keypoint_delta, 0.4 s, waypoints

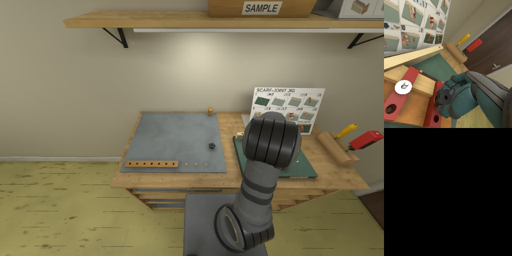R 419 579 359, 0 100 0, 100 0 3, 28, tips 9 18 104, 23 58 105, 4 60 105. Base. Head 0 49. Camera 1544, 0 75 66, 100 0 0

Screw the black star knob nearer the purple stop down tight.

R500500499469501499533500501t503487500i497519499m501516500 B500500500
